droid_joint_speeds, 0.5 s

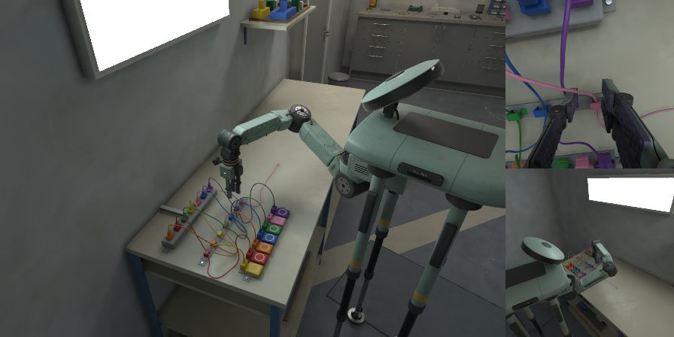R joints 20 112 -83 102 -68 93 76, 623 272 924, 0 0 -100, 14 -99 0, 32. Torso joints 586. Base. Camera -147 1064 1810, 52 -63 -57, -77 -64 -1

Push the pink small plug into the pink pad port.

[0.02, 0.03, 0.10, -0.06, 0.05, 0.10, -0.27, 0.68, 0.000, 0.000, 0.000, 0.000]
